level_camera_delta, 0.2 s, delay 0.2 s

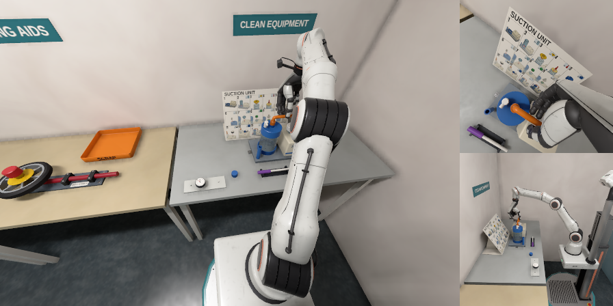R 279 437 665, 6 87 -49, -12 50 86, 24, tips 21 44 176, 33 89 178, 9 89 178, -14 57 93, -30 55 84. Base. Camera 691, 0 74 68, 100 0 0

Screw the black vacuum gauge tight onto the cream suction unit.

R499471499500499500507t500494500i500506500m500506500r500500500l500500500
